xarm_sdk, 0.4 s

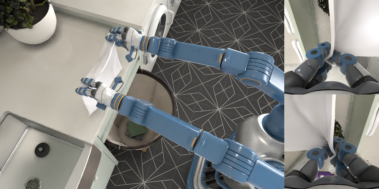R 807 -120 1190, 100 7 -1, 1 0 100, 0, tips 0 -6 117, 18 8 120, -21 5 118. L 807 120 1192, 100 -7 0, 0 0 -100, 0, tips 0 4 114, 19 -9 120, -22 -6 118. Camera 467 377 1898, 19 -39 -90, -93 -36 -4
right.set_servo_cartesian([806.9, -119.7, 1190.4, 90.3, 0.0, 94.1])
right.set_gripper_position(0)
right.move_thumb(0.0, -6.5, 116.5)
right.move_index(18.1, 8.0, 119.6)
right.move_middle(-20.6, 4.6, 117.8)
left.set_servo_cartesian([806.6, 119.8, 1191.6, -90.1, -0.3, -94.2])
left.set_gripper_position(0)
left.move_thumb(0.0, 4.3, 114.3)
left.move_index(18.6, -9.4, 120.1)
left.move_middle(-21.8, -6.0, 118.4)

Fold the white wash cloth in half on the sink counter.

right.set_servo_cartesian([808.3, -119.7, 1189.2, 90.4, 0.0, 95.1])
right.move_thumb(0.0, 11.1, 103.3)
right.move_index(14.9, -7.8, 110.6)
right.move_middle(-14.8, -7.7, 111.2)
left.set_servo_cartesian([804.2, 120.2, 1189.2, -90.2, -0.3, -94.1])
left.move_thumb(0.0, -9.4, 103.7)
left.move_index(14.7, 6.1, 111.4)
left.move_middle(-15.7, 5.9, 111.5)
